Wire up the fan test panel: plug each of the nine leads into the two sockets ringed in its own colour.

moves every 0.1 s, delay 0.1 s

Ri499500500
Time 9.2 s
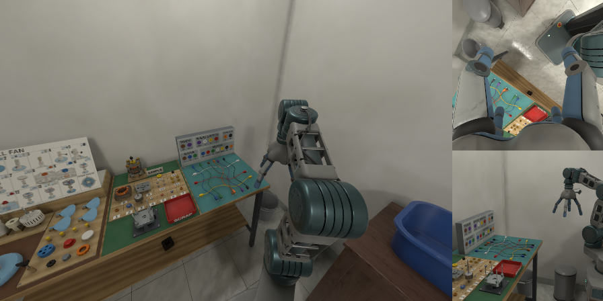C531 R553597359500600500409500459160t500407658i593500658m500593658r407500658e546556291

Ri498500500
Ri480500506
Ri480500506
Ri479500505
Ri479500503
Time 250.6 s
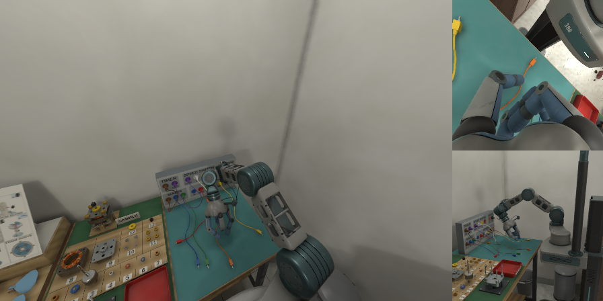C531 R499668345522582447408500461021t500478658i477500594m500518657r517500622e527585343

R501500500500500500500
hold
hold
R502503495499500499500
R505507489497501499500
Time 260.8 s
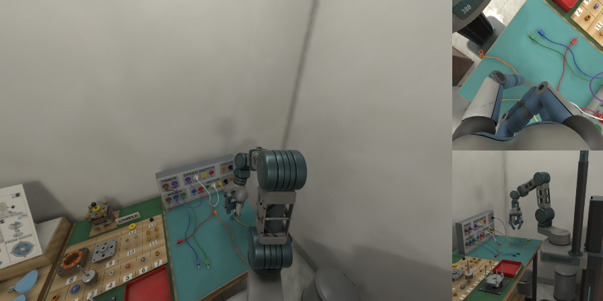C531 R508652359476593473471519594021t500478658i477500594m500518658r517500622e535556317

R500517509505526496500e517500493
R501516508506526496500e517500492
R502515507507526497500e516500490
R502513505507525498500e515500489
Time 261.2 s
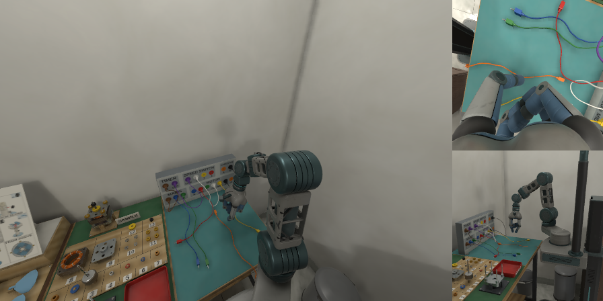C531 R507659364476596489509514599021t500478658i477500594m500518658r517500622e542556315

R502512504507524499500e514501489
R503510502508523499500e513500488
R503508501508521500500e512500486
R502506500509520502500e510500486
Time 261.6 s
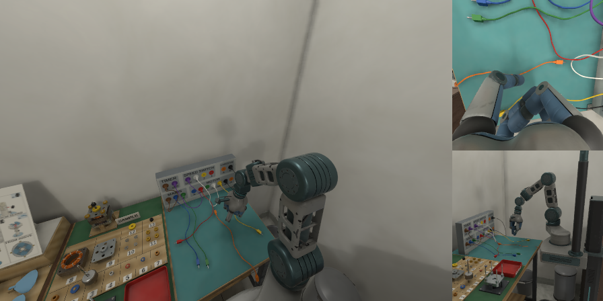C531 R509664366478597507543503590021t500478658i477500594m500518658r517500622e548556311

R501505500509519503500e509501485
R500503499509518504500e508500485
R500501497508516505500
R499499497509515505500
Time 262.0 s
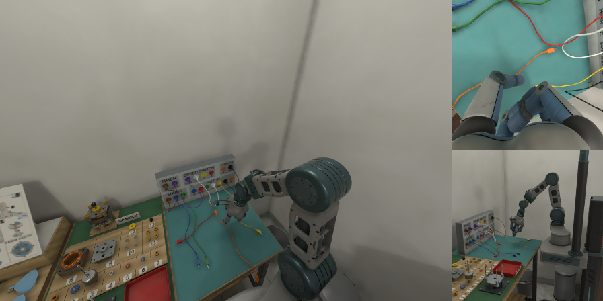C531 R509667367479595525566495575021t500478658i477500594m500518658r517500622e552556306

R498499497508513505500
R497498496508511506500
R497496495507510507500e506504483
R497495495507509507500e505504482
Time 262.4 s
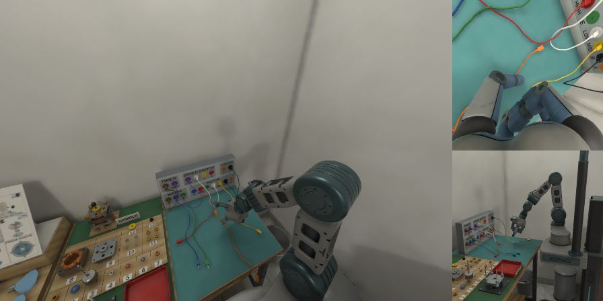C531 R509666366478589540580493559021t500478658i477500594m500518658r517500622e553555301

R496495493507508506500e501503484
R494495495506506506500
R495495496505505506500
R497494495504504505500
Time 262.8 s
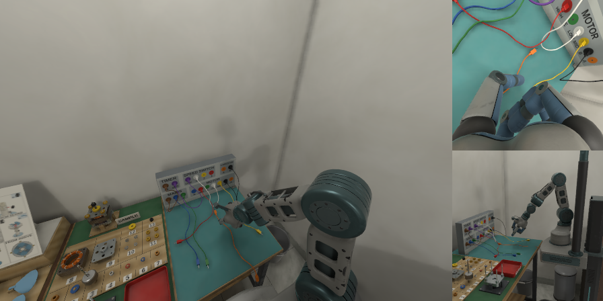C531 R507664364476583551587495549021t500478658i477500594m500518658r517500622e555557294

R496496496503504504500
R496497497503503504500
R498497498502502503500
R499498498501501502500
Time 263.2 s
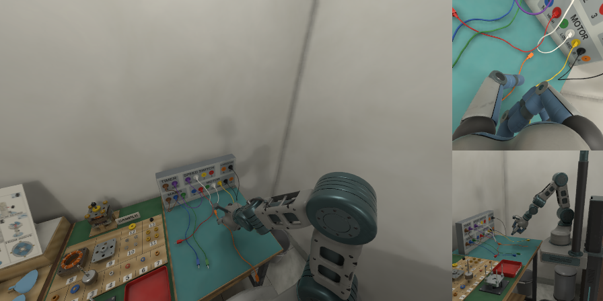C531 R505662362473578557590499544021t500478658i477500594m500518658r517500622e555556292

R499499499501501501500
R499500499
hold
hold
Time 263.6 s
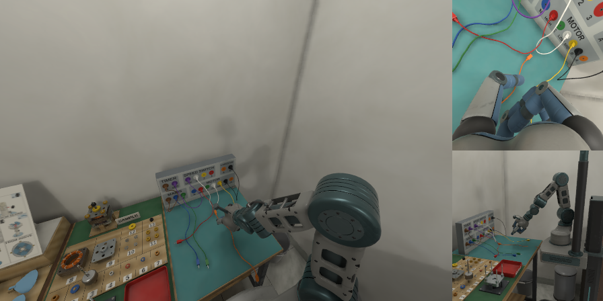C531 R505661362472576558591500543021t500478658i477500594m500518658r517500622e555556291

R497504502e493503501
R494510503501502500500e486505505
R490517505502504501500
R486524508503505501500
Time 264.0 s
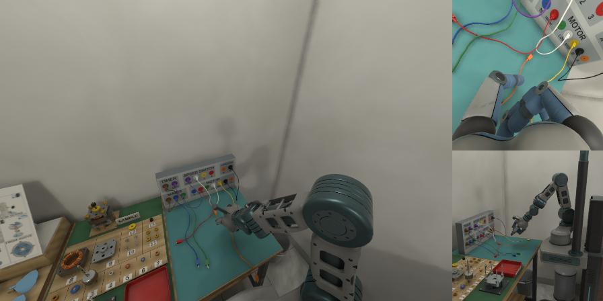C531 R504663363473576559591500541021t500478658i477500594m500518658r517500622e552558292

R484529513504505501500
R482530515504505502500
R485527517504504502500
R489521517
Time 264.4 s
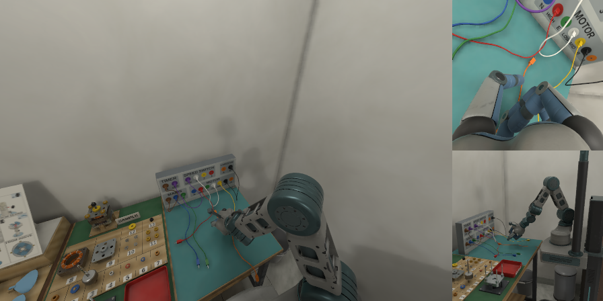C531 R498674368476573564594500535021t500478658i477500594m500518658r517500622e537564301

R493513513502501500500e482511515
R496507510e487507512
R498504505
hold
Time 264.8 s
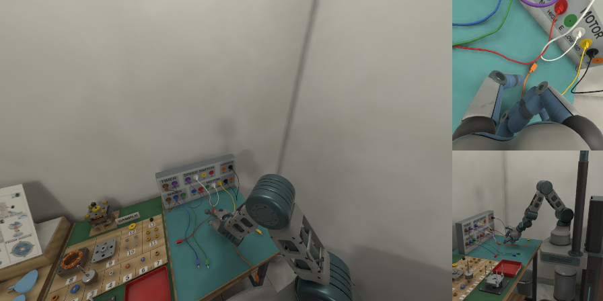C531 R494680373477571567594499533021t500478658i477500594m500518658r517500622e529570307

hold
hold
R498502503
R497505507500501501500
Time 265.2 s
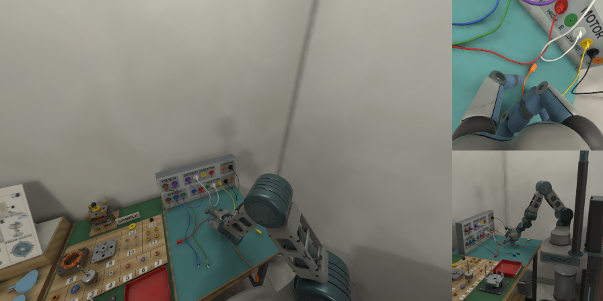C531 R494681374477571567594499533021t500478658i477500594m500518658r517500622e528570308

R495509512500502501500
R493510515500502500500
R493508516
R495505516
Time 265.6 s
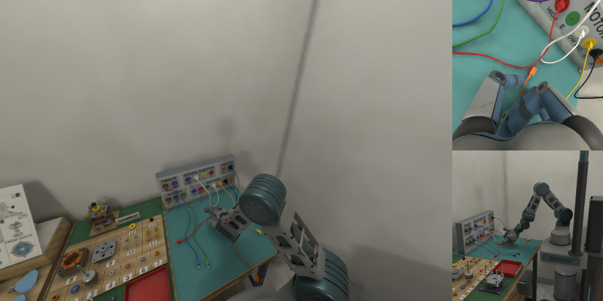C531 R492684378478571567595500531021t500478658i477500594m500518658r517500622e525574312

R496502515
R495501514
R496501511
R498501507
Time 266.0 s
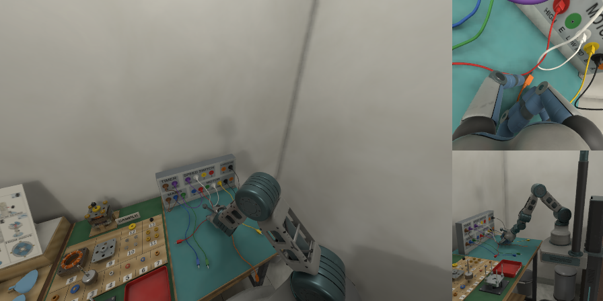C531 R490685385479571567595500531021t500478658i477500594m500518658r517500622e524576316

R499500503
hold
hold
R500500500
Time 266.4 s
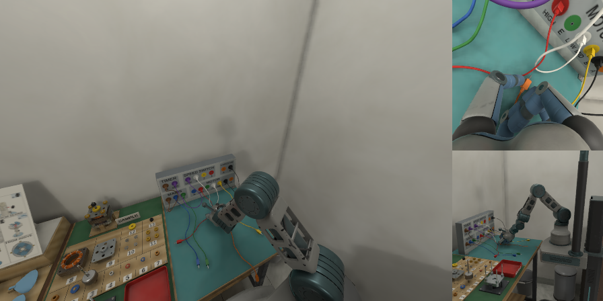C531 R489686386479571567595500531021t500478658i477500594m500518658r517500622e523576318

hold
Rt500506500m500491499
hold
Rm500491499
Rm500495499
Rt500503499m500492498
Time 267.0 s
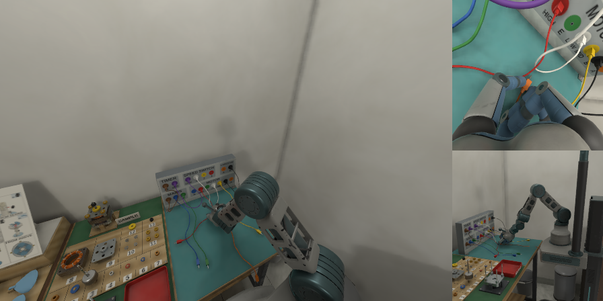C531 R489685386479571567595500531009t500483658i477500594m500511658r517500622e523576318

Rt500504498m500489496
Rt500505497m500487494
Rt500507496m500486492
Rt500508495m500489493
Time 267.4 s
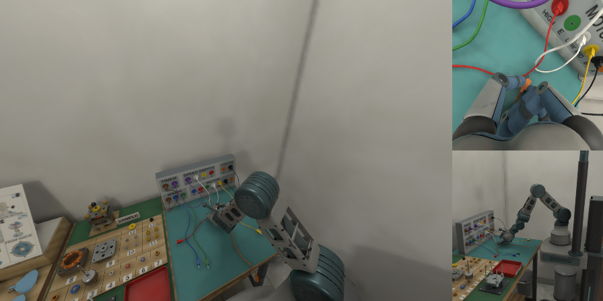C531 R489685386479571567595500531007t500482658i477500594m500508658r517500622e523576318

Rt500510495m500491494
hold
hold
hold
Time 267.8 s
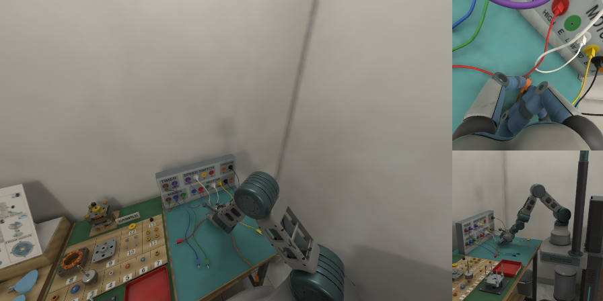C531 R489685386479571567595500531007t500484657i477500594m500510657r517500622e523576318

hold
hold
hold
R500499500
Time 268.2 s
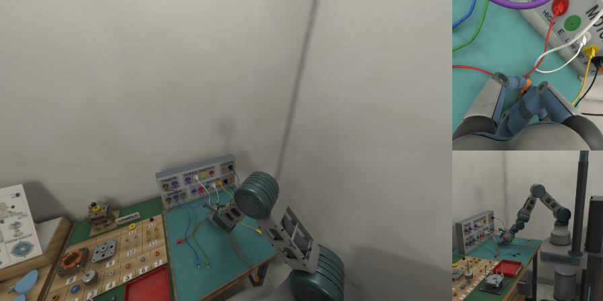C531 R489685386479571567595500531007t500484657i477500594m500510658r517500622e523576318

hold
hold
hold
Rt500498501m500501500
Rt500492500m500508500
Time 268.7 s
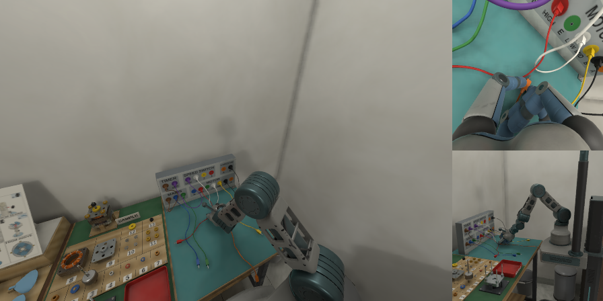C531 R489685386479571567595500531007t500484657i477500594m500510658r517500622e524576318

Rt500489499m500508500
Rm500508500
Rt500499501m500504500
Rt500503501m500501500
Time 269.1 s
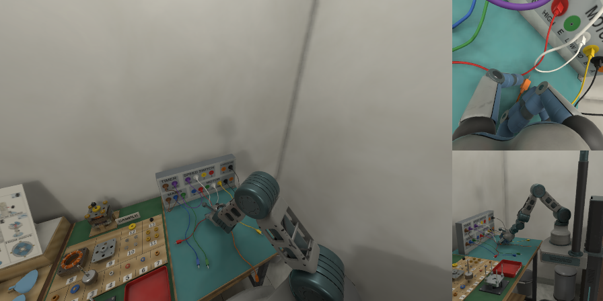C531 R489685386479571567595500531024t500474656i477500594m500518658r517500622e524576318

Rt500504501m500499500
hold
hold
hold
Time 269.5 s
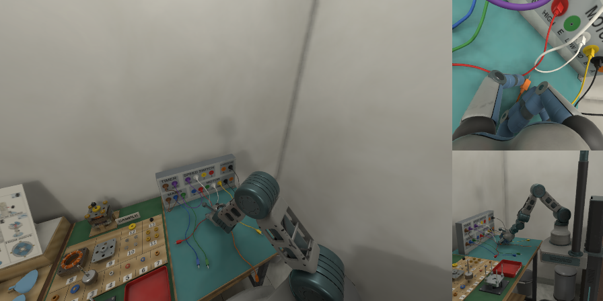C531 R489685386479571567595500531022t500478658i477500594m500518658r517500622e524576318

R500501501500497500500
R500501502500494500500
R501501502500495500500
R500500501
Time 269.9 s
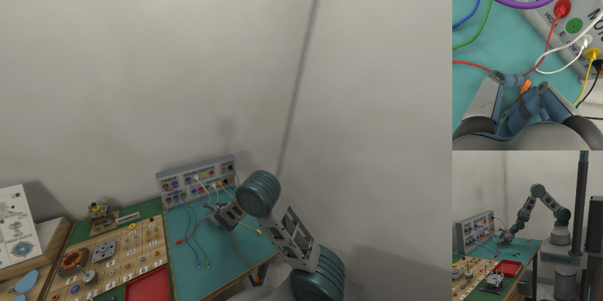C531 R489686387475571566594500535021t500478658i477500594m500518658r517500622e525576319

hold
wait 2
Rt500506500m500491499
hold
Rm500491499
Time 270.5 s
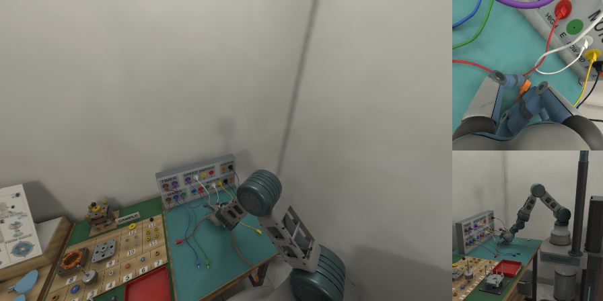C531 R489686387475571566593500536018t500479658i477500594m500517658r517500622e525576319

Rm500495499
Rt500503499m500492497
Rt500504499m500490496
Rt500506498m500488494
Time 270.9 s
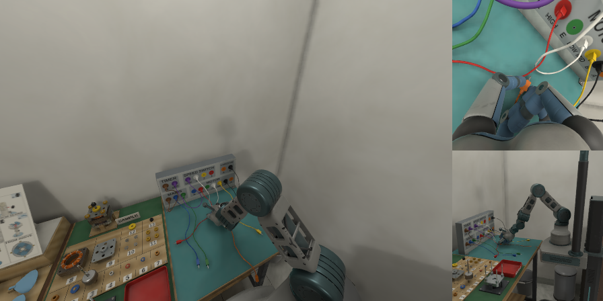C531 R489686387475571566593500536009t500483658i477500594m500510658r517500622e525576319

Rt500507498m500487493
Rt500509496m500486491
Rt500510495m500487492
hold
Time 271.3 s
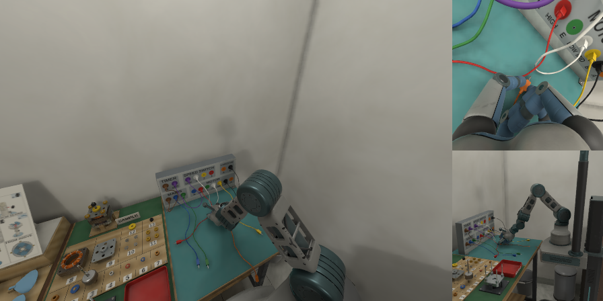C531 R489685387475571566593500536007t500483659i477500594m500509657r517500622e525576319

hold
hold
hold
R501498499
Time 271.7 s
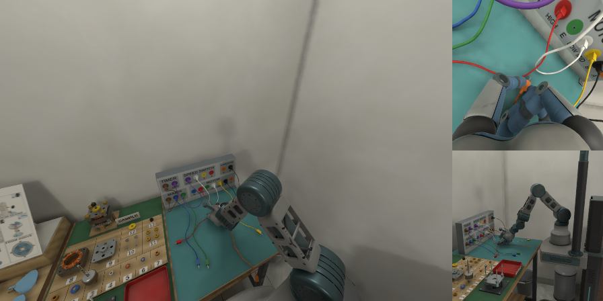C531 R489686387475571566593500536007t500484658i477500594m500509657r517500622e525576319

R503495497
R507491494
R512488492500501500500
R520484492500502500500
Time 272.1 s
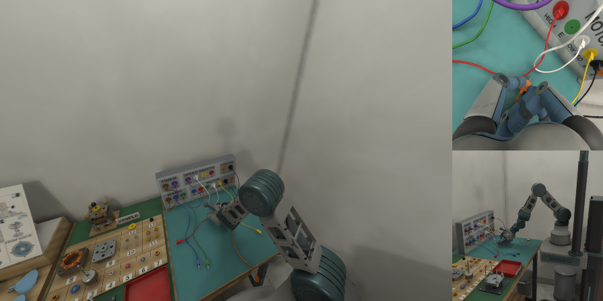C531 R491684386475571566593500536007t500484658i477500594m500509657r517500622e527574317

R528482495500503500500
R535480499500503500500
R540479505500503500500
R542480510500503500500
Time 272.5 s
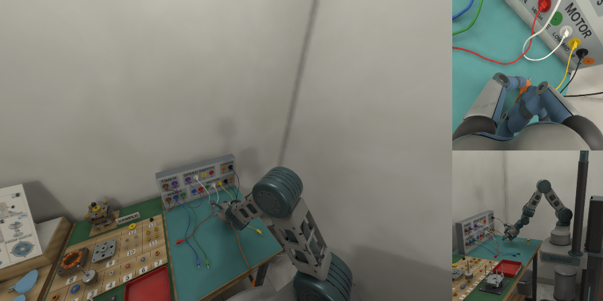C531 R501676384477571567594500533007t500484658i477500594m500509657r517500622e536568312

R542481514500504500500
R541484518500505500500
R540487521500506500500
R536490524500507500500
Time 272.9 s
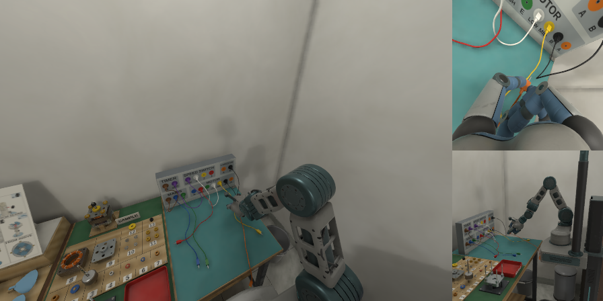C531 R519669389481571568596500527007t500484658i477500594m500509657r517500622e549563309

R531492525500508500500
R523495523500507500500
R517497521500506500500
R510499516500504500500
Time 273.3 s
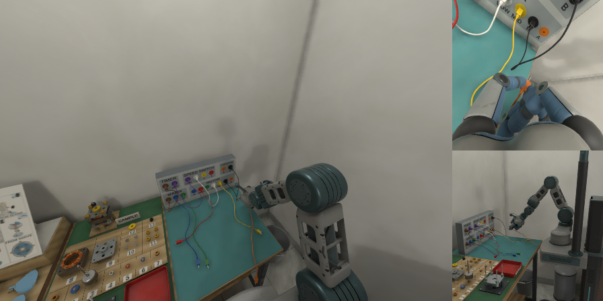C531 R532665398488571570598500518007t500484658i477500594m500509657r517500622e554563311

R505500510500503500500
R502499505
hold
R500500500
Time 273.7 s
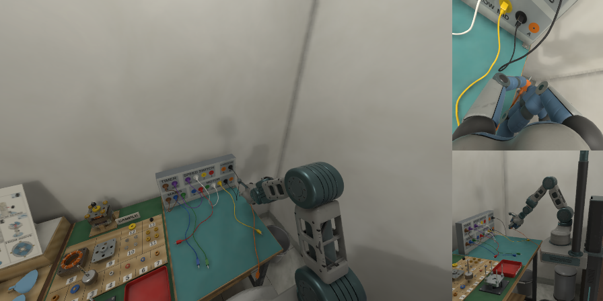C531 R535665403491571570599500513007t500484658i477500594m500509657r517500622e555564313

hold
hold
hold
hold
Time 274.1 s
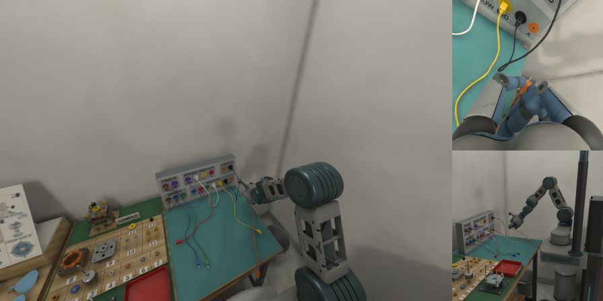C531 R535665403491571570599500513007t500484658i477500594m500509657r517500622e554564314

R500500501
R499499504
R499499505
R499499506
R499500506
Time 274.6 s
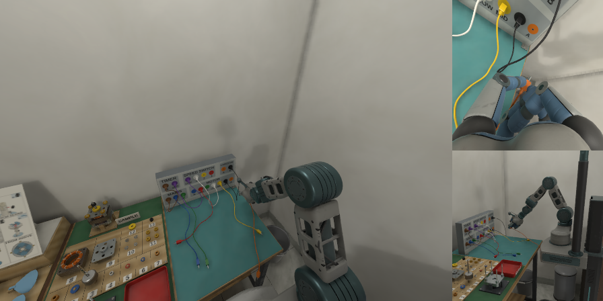C531 R535665405491571570599500513007t500484658i477500594m500509657r517500622e554564314

R498500506500499500500
R498499506
R498499506
R498499505
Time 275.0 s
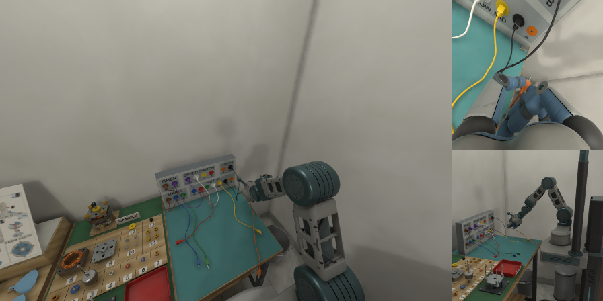C531 R534665407490571570599500514007t500484658i477500594m500509657r517500622e554564316

R498499506e500505502
R499499506
R499500505500499500500
R498500506
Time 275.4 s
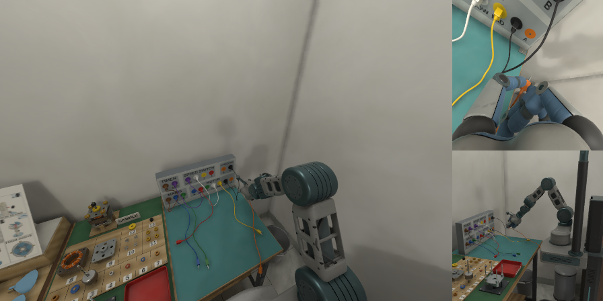C531 R534664410490571570599500514007t500484658i477500594m500509657r517500622e554566317

R498500506500499500500
R499499506
R499499506500499500500
R499500506
